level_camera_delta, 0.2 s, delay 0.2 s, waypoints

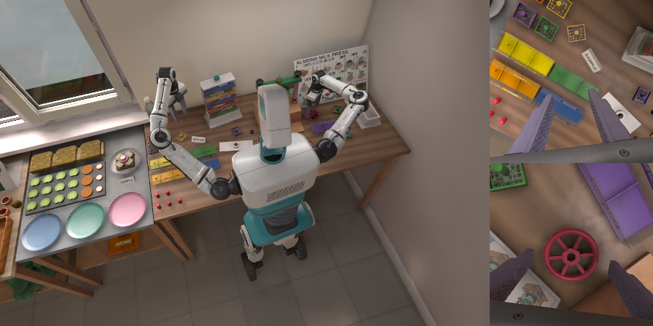R 340 1339 1236, 0 100 0, -56 0 -83, 116. L -384 1083 1000, 0 100 0, 57 0 82, 53. Base. Camera 1391, -5 84 54, 100 5 0

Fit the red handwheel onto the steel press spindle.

R499527501 L500500500500501499500 B500500500
